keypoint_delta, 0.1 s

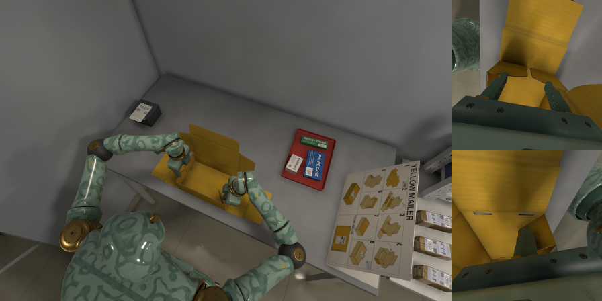R -40 983 345, -40 92 4, -13 -1 -99, 0. L -229 942 476, 1 100 1, 40 -1 91, 77. Base. Camera 1029, -3 86 51, 100 4 0

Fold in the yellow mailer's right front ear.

R556508495475483520473486511 L501513504501502502497499494 B500500500
